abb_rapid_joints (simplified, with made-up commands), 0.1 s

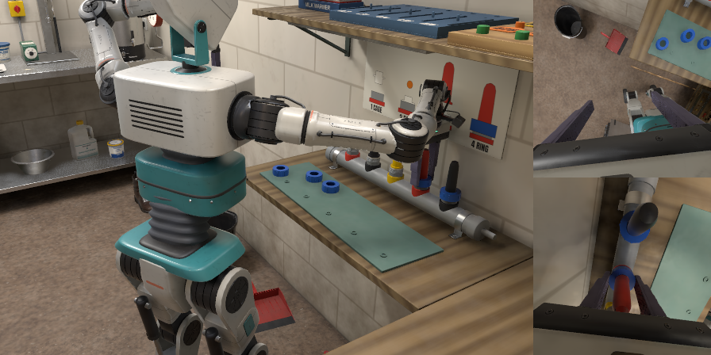R joints 70 67 -62 78 80 -98 122, 480 -493 100, 0 0 -100, -92 40 0, 52. L joints 145 47 -108 115 -48 97 -116, 328 196 325, 0 0 -100, 0 -100 0, 128. Torso joints 391. Base. Camera -879 -827 718, 76 49 -42, 54 -84 -1
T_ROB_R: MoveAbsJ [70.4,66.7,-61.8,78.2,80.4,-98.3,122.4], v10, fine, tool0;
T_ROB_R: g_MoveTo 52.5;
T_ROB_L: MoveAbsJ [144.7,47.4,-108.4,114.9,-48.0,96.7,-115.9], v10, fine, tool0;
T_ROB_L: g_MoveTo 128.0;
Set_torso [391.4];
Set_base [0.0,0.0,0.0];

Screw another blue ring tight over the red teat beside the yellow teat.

T_ROB_R: MoveAbsJ [70.5,66.5,-61.7,77.8,80.3,-98.3,123.6], v20, fine, tool0;
T_ROB_R: g_MoveTo 67.4;
